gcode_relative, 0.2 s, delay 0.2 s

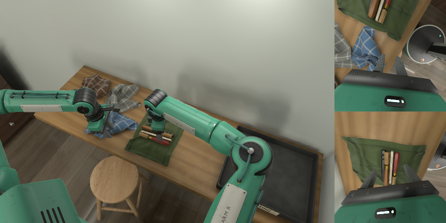R 594 63 87, 9 -3 -100, -94 -33 -7, 79. L 481 251 100, 10 -20 -98, -95 -32 -3, 31. Base. Camera 133 -191 927, 53 26 -80, 44 -90 0

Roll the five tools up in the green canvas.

T1 G91 G1 X9.6 Y7.4 Z-4.2 A0.4 B1.5 C-5.8 S83.9
T2 G91 G1 X2.5 Y4.7 Z0.4 A0.3 B0.5 C-5.7 S30.5
